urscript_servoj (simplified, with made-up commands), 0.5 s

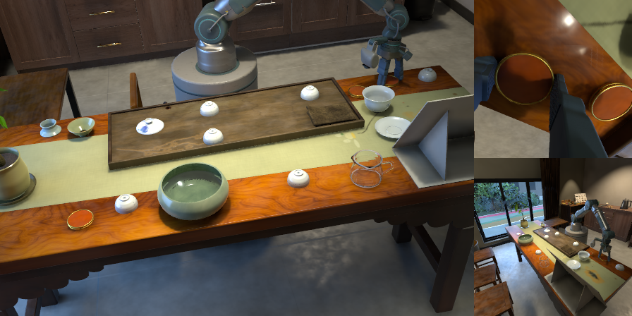R joints -48 49 79 -5 58 -129, 467 457 -15, 0 -12 -99, 1 -99 12, 71. Torso joints 47. Base. Camera 1690 -800 977, -70 36 -61, 50 86 -6
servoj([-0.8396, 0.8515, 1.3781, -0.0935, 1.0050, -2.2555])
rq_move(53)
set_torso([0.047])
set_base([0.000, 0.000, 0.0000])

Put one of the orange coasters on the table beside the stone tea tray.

servoj([-0.8406, 0.8342, 1.3732, -0.0926, 1.0280, -2.2566])
rq_move(70)
